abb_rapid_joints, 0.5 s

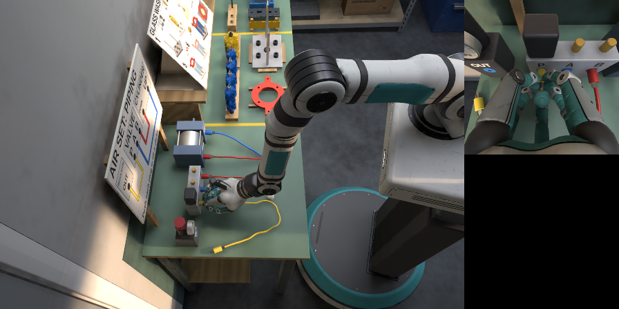R joints -26 68 107 12 -45 143, 622 239 61, 74 20 -64, -35 -70 -62, 17, tips 0 -16 147, 15 -5 147, 6 10 150, 13 -17 93, -11 -4 150. Torso joints 859. Base. Camera 354 636 1150, 20 -47 -86, -95 -29 -6
MoveAbsJ [-26.3,67.8,106.7,11.8,-44.6,143.3], vmax, fine, tool0;
g_MoveTo 16.7;
Set_thumb [0.0,-16.3,146.6];
Set_index [15.2,-5.0,147.0];
Set_middle [6.3,10.1,149.7];
Set_ring [12.7,-16.7,93.5];
Set_little [-11.3,-3.6,149.7];
Set_torso [858.7];
Set_base [0.0,0.0,0.0];

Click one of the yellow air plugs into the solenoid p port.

MoveAbsJ [-26.4,67.8,107.0,11.8,-45.0,143.3], vmax, fine, tool0;
g_MoveTo 27.9;
Set_thumb [0.0,-24.3,146.7];
Set_index [23.2,-8.0,147.0];
Set_middle [11.2,17.1,150.6];
Set_ring [12.6,-16.6,93.5];
Set_little [-19.3,-6.6,150.6];
Set_base [-0.4,-0.1,0.0];
